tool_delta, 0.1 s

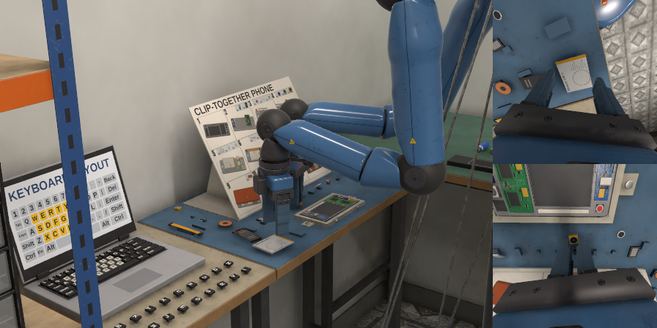R 104 681 1662, 0 100 0, -47 0 -88, 13. L 47 648 1443, 0 100 0, 33 0 -94, 65. Base. Camera 706, -1 33 94, 100 3 0

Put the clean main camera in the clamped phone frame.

R510486475500500504496 L496502510500500464500 B500500500
